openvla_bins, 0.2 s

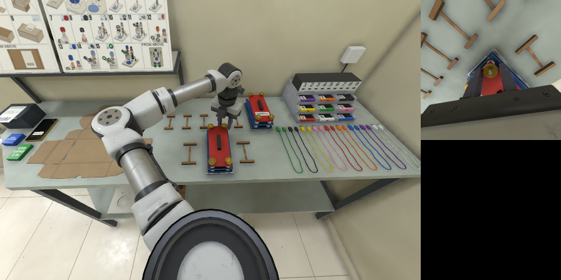R 61 -66 683, 0 64 77, 86 39 -32, 34. Base. Head 0 50. Camera 567, 0 -64 -77

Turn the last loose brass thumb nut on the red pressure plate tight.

128 125 124 128 128 128 93 128 128 128 128 128
